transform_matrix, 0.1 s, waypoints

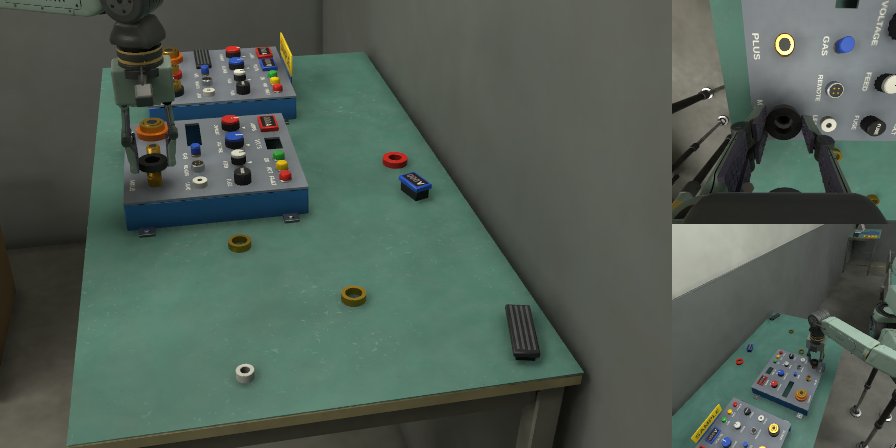R 541 103 100, 0 0 -100, 95 -30 0, 42. Base. Camera 220 -1000 664, 43 74 -52, 87 -50 1
matrix: 0.304 0.953 0.000 0.541 0.953 -0.304 -0.002 0.103 -0.002 0.000 -1.000 0.100; gripper: 0.042
base: 0.000 0.000 0.000

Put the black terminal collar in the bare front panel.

matrix: 0.309 0.951 -0.005 0.541 0.951 -0.309 -0.004 0.103 -0.005 -0.004 -1.000 0.099; gripper: 0.036
